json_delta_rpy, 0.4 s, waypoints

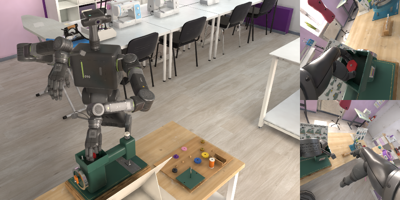R 505 9 536, 0 0 -100, 100 0 0, 96, tips 15 -12 123, 21 106 124, 4 106 125, -13 107 122, -28 104 102. L 627 162 264, 0 0 -100, -99 -12 0, 37, tips 15 -21 124, 24 -73 126, 6 -72 125, -10 -42 56, -22 -42 51. Base. Camera 1712 638 1280, -84 -15 -52, -17 99 -1

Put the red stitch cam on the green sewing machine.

{"right": {"position": {"x": -0.1, "y": 0.0, "z": 0.0}, "rotation": {"roll": -0.1, "pitch": -0.1, "yaw": 0.0}, "thumb": {"thumb_x": -0.1, "thumb_y": 0.0, "thumb_z": 0.0}}, "left": {"position": {"x": 0.0, "y": -0.8, "z": -11.8}, "grip": 0.23, "thumb": {"thumb_x": 1.7, "thumb_y": -14.9, "thumb_z": -3.0}, "index": {"index_x": -1.1, "index_y": 8.4, "index_z": -2.1}, "middle": {"middle_x": 0.0, "middle_y": 6.4, "middle_z": -1.8}, "ring": {"ring_x": -0.2, "ring_y": 0.5, "ring_z": 0.3}, "little": {"little_x": 0.3, "little_y": 0.0, "little_z": 0.0}}, "base": {"forward": 0.0, "left": 0.1, "turn_left": 0.0}}
